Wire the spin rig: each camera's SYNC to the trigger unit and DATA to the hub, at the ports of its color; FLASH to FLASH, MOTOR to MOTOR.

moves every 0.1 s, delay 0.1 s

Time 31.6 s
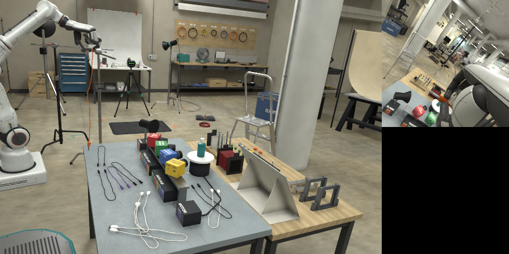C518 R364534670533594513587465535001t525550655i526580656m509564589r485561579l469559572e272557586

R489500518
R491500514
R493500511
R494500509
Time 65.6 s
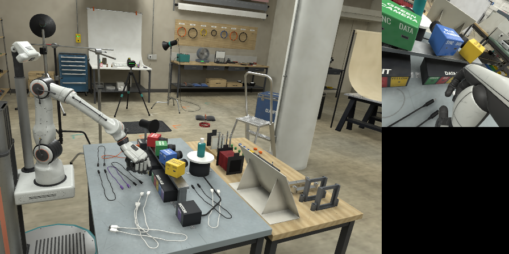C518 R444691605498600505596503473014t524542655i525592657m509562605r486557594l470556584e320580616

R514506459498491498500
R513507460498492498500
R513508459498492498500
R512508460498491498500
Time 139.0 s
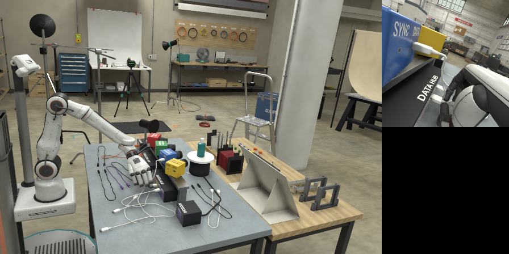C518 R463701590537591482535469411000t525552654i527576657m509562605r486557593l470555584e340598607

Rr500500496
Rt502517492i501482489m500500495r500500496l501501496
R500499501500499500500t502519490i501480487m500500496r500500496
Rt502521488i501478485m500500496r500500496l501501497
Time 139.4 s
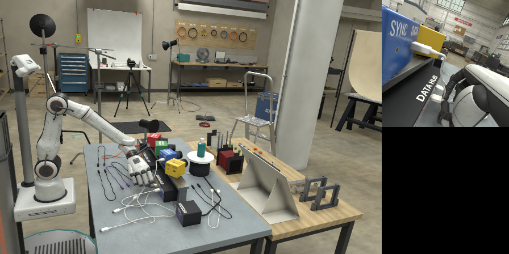C518 R463701590537591483534469411000t525555654i528576657m509562598r486557588l470556579e340598607

Rt503523487i504476484m500500496r500501496l500501497
Rt504524486i505475483m500500496r500501496l500501497
R501498504m500500496r499501496l500501497
R502498507m500500496r499501497l500501497
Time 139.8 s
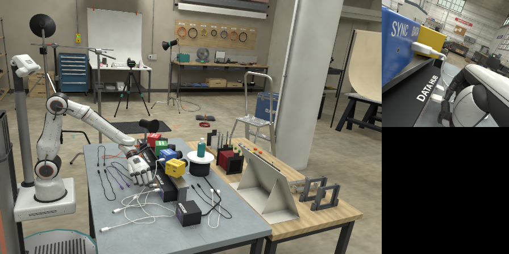C518 R463701590537591483534469411000t524556653i526576657m509562593r486558583l470558575e340598607

R505498509m500501497r499501497
R508498509m500501497r500502498l500501498
R509498508m500502498l500501499
Rr500502499
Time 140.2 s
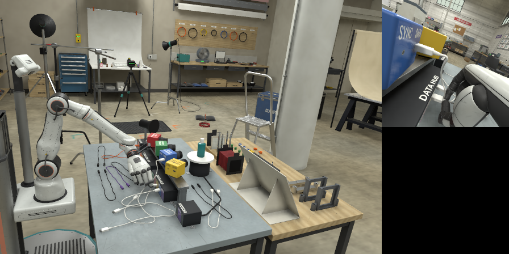C518 R463701591537591482533469411000t523556653i526577657m509563589r486559580l469559573e341598607

Rr499502499
hold
R507497506
R504498503
R500499500
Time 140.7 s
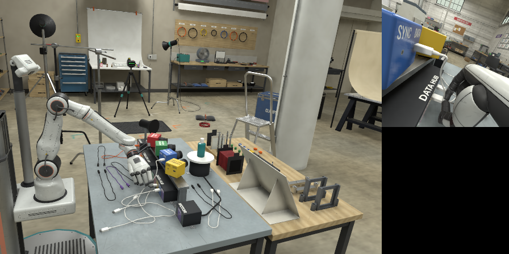C518 R463701591538591483534469411000t524556653i526576657m509564589r485561580l469559572e340598607

R499499500
hold
R500499501
R500499501
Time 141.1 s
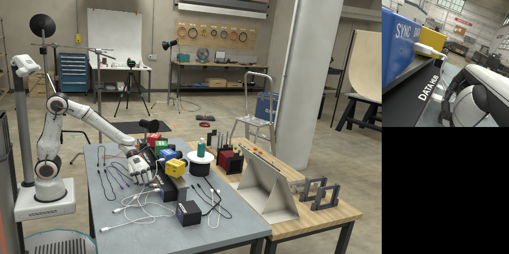C518 R463701591537591483534469411000t524556653i526576657m509564589r485561580l469559572e340598607

hold
Rt504521488i505477485m500500501
Rt502509494i502490492m500498506r500498505l501498504
Rt500493500i499508498m500498513r500497511l502496507
Rt500486502i498515500m500499509r500498508l501497510
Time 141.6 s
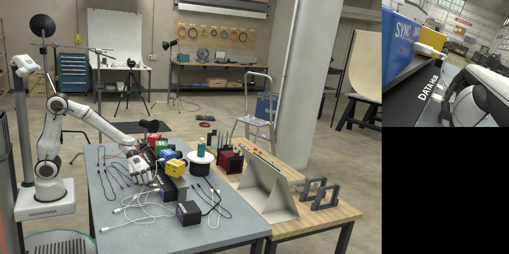C518 R463701591537591483535469411000t525555653i526578656m509562595r486558584l469557576e340598607

Rt499485502i498516500m500500505
Rm500500503r500500503l500500505
Rt500497500i500503500m500500503r500500503
Ri500499500m500500505r500500503
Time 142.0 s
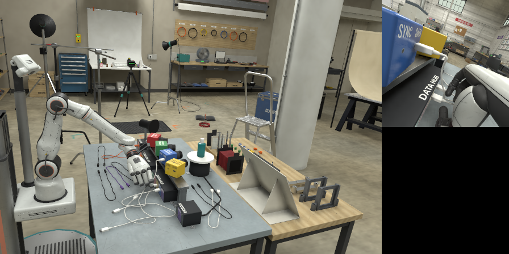C518 R463701591537591483535469412016t524540655i524594656m509562602r486558591l469556584e340598607

Ri500498500r500500503
Rr500499502
R498496500
R494490500
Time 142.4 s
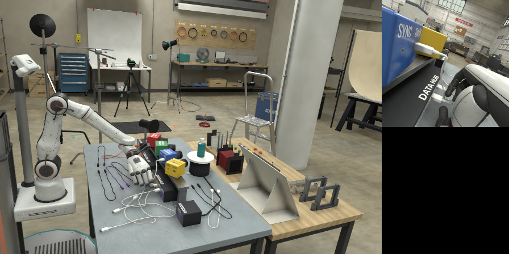C518 R462700591537591483535469412014t524541655i524592656m509562605r486557594l469556584e339597607

R489483498
R484477493
R482476490
R485480490
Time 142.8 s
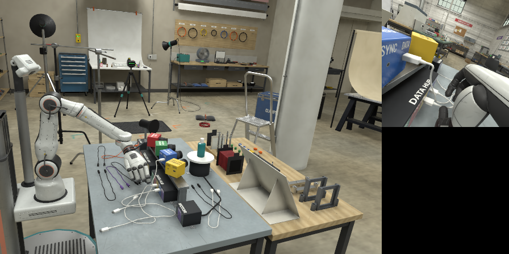C518 R456692589537591483535469412014t524541655i524592656m509562605r486557594l469556584e329596604

R490487493
hold
hold
R500500500
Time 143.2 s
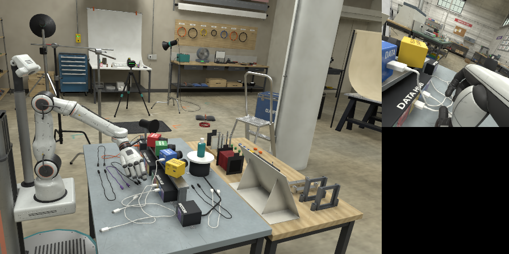C518 R454689588537591483535469412014t524541655i524592656m509562605r486557594l469556584e325596603

hold
R503501501t500503500i500496500
R510504505t501505498i501495498m500500499r500500499l501500499
R515509508t500501500i500499500m500500501r500500501l501500500
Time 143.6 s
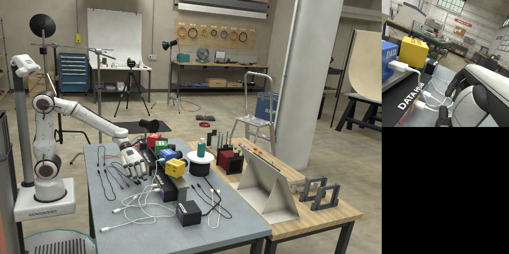C518 R456689588537591483535469412010t524544654i525589656m509562605r486557593l470556584e327596604

R516516508t500502499i500496499m499500500r500500499
R513519507t501509496i502490496m500500497r500501497l500500497
R508517504t500499500i500500501m500500501r500500501l500500501
R504514502t500498502r500500501l500500501
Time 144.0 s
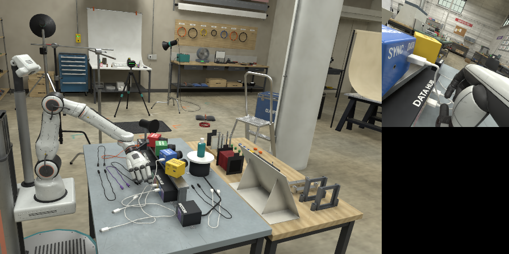C518 R462697591537591482535469412001t525550652i526583654m509561603r486557592l470556583e337597606

R502513501t499495503i499506503
R501510501
R501504500
hold
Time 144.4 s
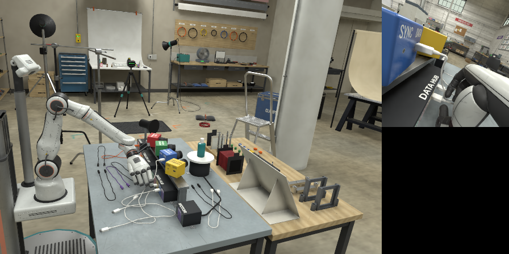C518 R463701592537591483535469412009t524545655i525589657m509561606r486557594l470556585e340598607

hold
hold
Rt500508500i500495500
hold
Ri500495500
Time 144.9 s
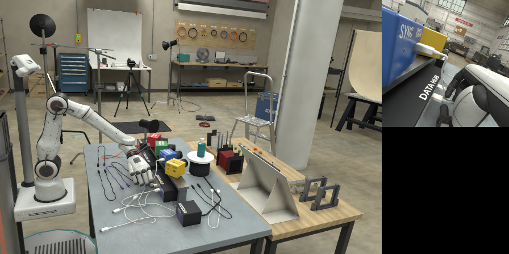C518 R463701592537591483535469412002t524550655i525586657m509561606r486557594l470556585e340598607

Ri501494500
Rt500501500
Rt500502500i501494500
Rt500503500i501494499
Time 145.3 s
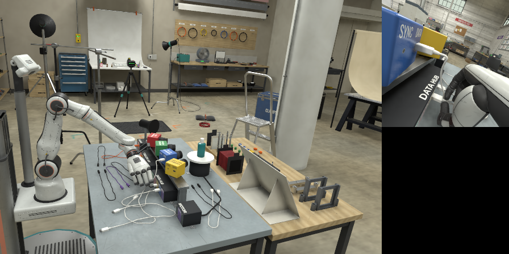C518 R463701591537591483535469412000t524553655i526581658m509561606r486557594l470556585e340598607

Rt500504500i501494499
Rt500499500i500497499
Rt501507496i501491495m500501498r500500499l501500499
Rt502516491i503482489m500500496r500500496l501500496
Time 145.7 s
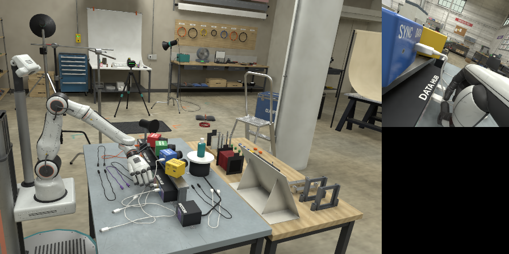C518 R463701591537591483535469412000t524554655i526579658m509561605r486557593l470556584e340598607

Rt503524486i505476484m500499495
Rt504525486i505475483m500500495r500500496l501501496
Rm500500495r500500496l501501496
Ri505475483m500500495r500500496
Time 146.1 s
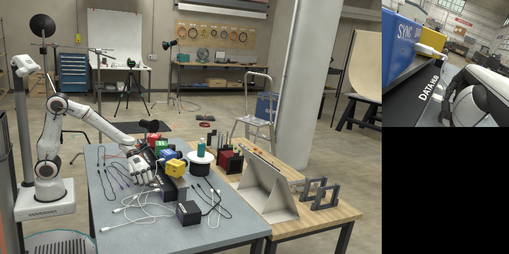C518 R463701591537591483535469411000t524558653i526577657m509562599r486557588l470556579e340598607

Rm500500496r500501496l500501497
Rm500500496r500501496l500501497
R500499501m500500496r500501496l500501497
R503499503m500500496r500501496l500501497
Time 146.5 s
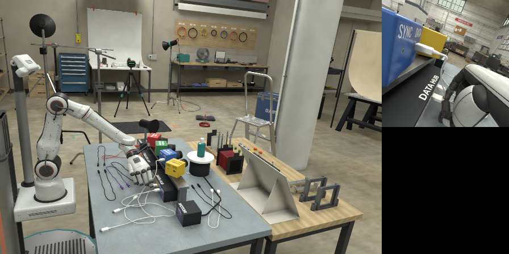C518 R463701591537591483535469411000t524558653i526577657m509561593r486558583l470558575e340598607

R505499504m500501497l500501497
R507499506m500502498r499502498
R508499506
Rm500502498r499502499l500501499
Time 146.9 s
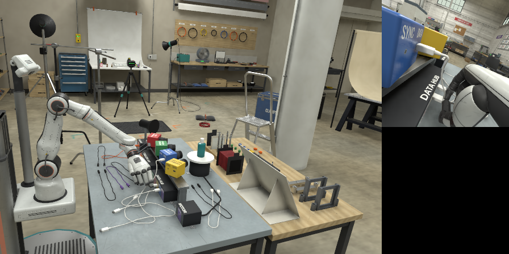C518 R463701592537591482534469411000t523558653i526577657m509563590r486559580l469559573e341598607

R507498505
hold
hold
R503499502
R499499499
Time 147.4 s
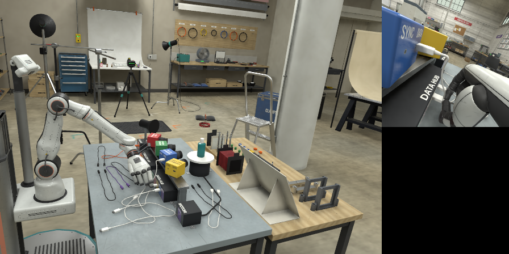C518 R463701592537591483534469411000t523558653i526577657m509564589r486560580l469560572e341598607

R499499499
hold
hold
Rt504519489i505478485m500499502l501499501
